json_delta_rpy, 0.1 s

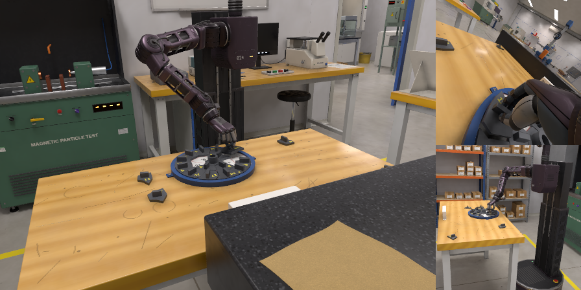R 387 -281 50, 11 14 -98, 96 26 14, 6, tips 13 29 104, 20 46 105, 5 48 105, -9 35 47, -18 35 43. Base. Camera 1317 -934 497, -78 50 -36, 55 83 -3

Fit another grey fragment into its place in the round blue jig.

{"arm": {"position": {"x": -0.2, "y": -1.2, "z": -1.2}, "grip": 0.00}}
